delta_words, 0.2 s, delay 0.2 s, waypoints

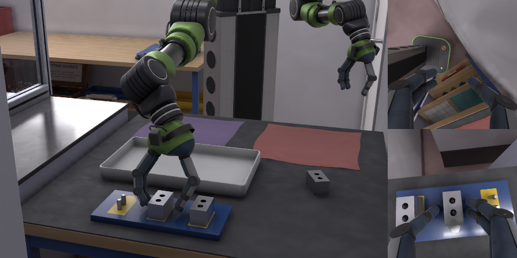R -58 455 860, -14 91 -39, -95 -2 30, 49, tips 0 -34 145, 12 33 147, -12 33 147. L 508 424 1556, -7 100 0, 53 3 -85, 57, tips 0 38 146, 12 -36 146, -12 -36 146. Base. Camera 493, 0 34 94, 100 0 0

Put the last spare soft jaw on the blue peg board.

R right 36 up 38 away 15 tipaway 0 open 1t500500500i500500500m500500500 L right 1 tipaway 0 open 1t500500501i500500500m500500500 B500500500
